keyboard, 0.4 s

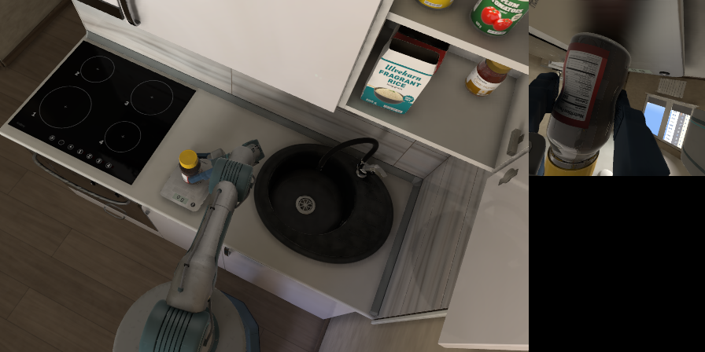R -187 1327 557, -89 31 -32, 34 -1 -94, 81. Camera 1414, 6 92 40, 100 -6 0

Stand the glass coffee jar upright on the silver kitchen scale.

> f2 s1 x10
